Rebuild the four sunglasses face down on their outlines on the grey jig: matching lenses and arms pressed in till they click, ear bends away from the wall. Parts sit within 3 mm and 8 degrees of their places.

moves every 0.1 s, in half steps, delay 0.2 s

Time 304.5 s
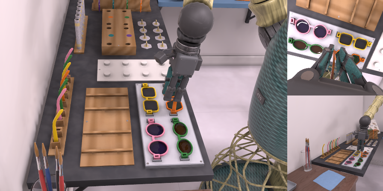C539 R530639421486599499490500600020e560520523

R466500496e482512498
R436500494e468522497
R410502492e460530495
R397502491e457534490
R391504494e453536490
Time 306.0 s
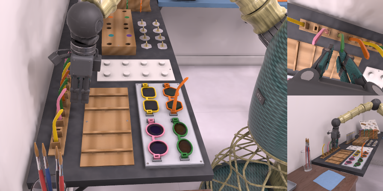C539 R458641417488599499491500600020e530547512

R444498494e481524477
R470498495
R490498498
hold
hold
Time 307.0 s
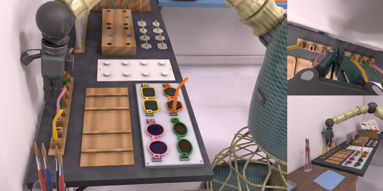C539 R445641416487599499491500600004e525553507

R500476498
R502454498
R502446500
R506456499e509486504
R528476502e515482516
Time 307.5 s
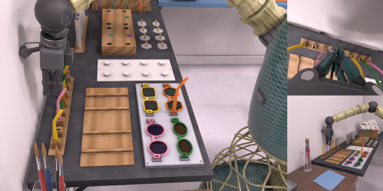C539 R445633416487599498491500600004e527550507

R558492507e525472526
R585498505e532464532
R598500501e536460533
R601504496e536462522
R603504488e536464514
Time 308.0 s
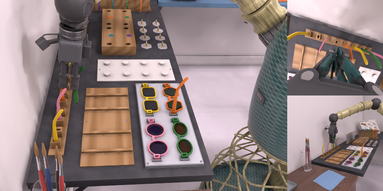C539 R465630416486599499491500600004e534541514

R604504484e533466507
R602504482e532466503
R602506482500500500500e533468499
R604506482e533468497
R604504486e534468495
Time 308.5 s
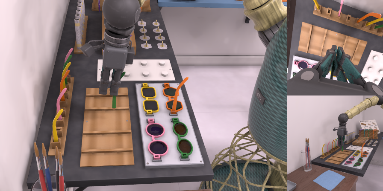C539 R490631413485599499491500600004e545531516

R601504490500500498500e536470496
R604506495e537472498
R599504498e534472502
R581504504e528478504
R558504505e520486504
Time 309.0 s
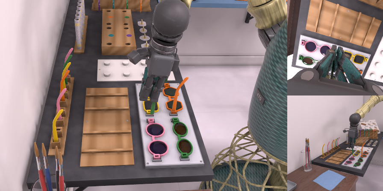C539 R518633411485599499490500600004e555522515

R530502503
hold
hold
hold
hold
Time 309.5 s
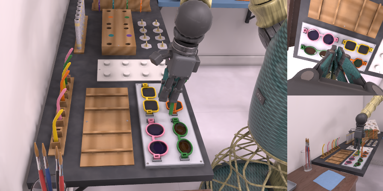C539 R526633412486599499490500600004e558520516

R516502500
R531508501500498500500
R525512499
R511514498
R502518500
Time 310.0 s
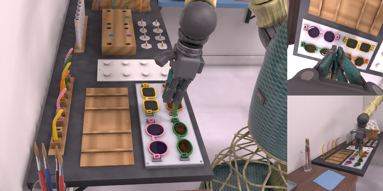C539 R530635412485599499490500599004e560519515

R502520500
R502522500e487508495
R500522498e487508495
R500520500e491506494
Re495504493
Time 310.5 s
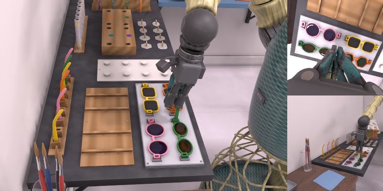C539 R530638412486599499489500599004e558520514

hold
hold
R500510500
R500502500500500500514
R500500500
hold
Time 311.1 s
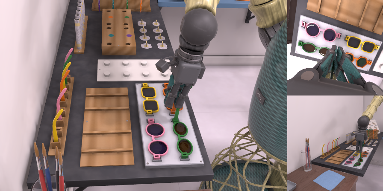C539 R530639412486599499490500599011e558520514

hold
R496498499
R470500495
R442500493
R417500496e465528500
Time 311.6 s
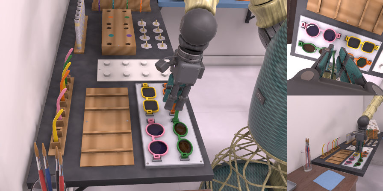C539 R528638411486599499489500599020e557521514

R403502501e458534505
R399502512e460534512
R402502525e467532519
R404504534e470532524
R403504538e470532524
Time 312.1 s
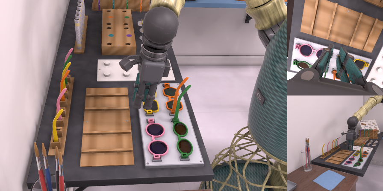C539 R503639413487599499490500599020e547529516

R403506538e470532522
R403504538e471532518
R406504536e472534516
R404504534e471534510
R402504525e469536499
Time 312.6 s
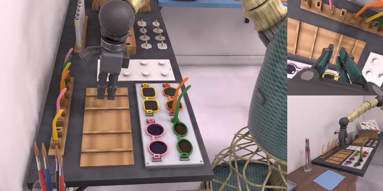C539 R476640423487599499489500599020e538539522

R400502515e466538488
R407500502e466536478
R419500494e470532471
R434500491e476526472
R450500493e482520478
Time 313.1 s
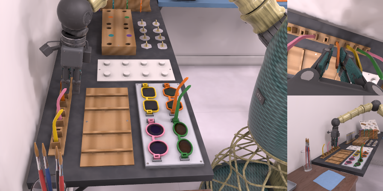C539 R449641426487599499490500599020e529549518

R472498496e490510488
hold
hold
hold
R500500498500500500480
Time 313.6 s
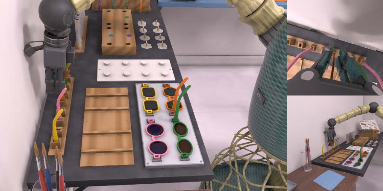C539 R444640426486599499490500599020e527552515

hold
hold
hold
R500494500
R500474500
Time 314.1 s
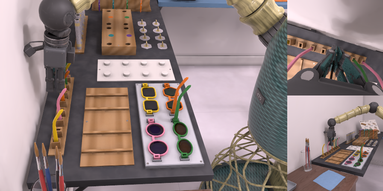C539 R444641426486599499490500599004e526552515

R502454498
R502448498
R506456499e511488505
R530476503e516482518
R560494507e526472528
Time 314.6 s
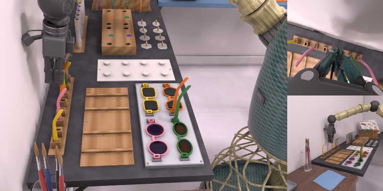C539 R444630425486599499490500599004e529548515

R585498513e536464541
R598498520e544464551
R599502534e547464558
R596504546500502498500e549468564
R595504552e551472567
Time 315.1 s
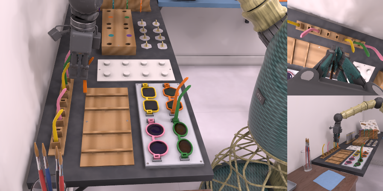C539 R469630432485599499490500599004e540539527

R594504554e551478567
R594504556e553480567
R593504554e553482565
R593506550e554484561
R597506544e553486555
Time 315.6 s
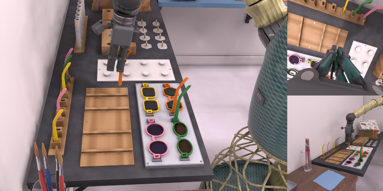C539 R492631445485599498490500600004e554532545

R599504534e551486546
R597504524e547486537
R583504514e539488525
R560504507e526492514
R533502501e513496507
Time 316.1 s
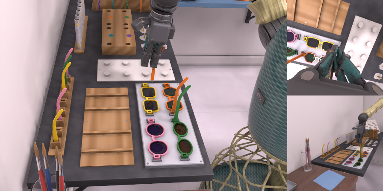C539 R517633454485599499490500600004e568528557

Re502498502
hold
hold
R516504503
R530508505
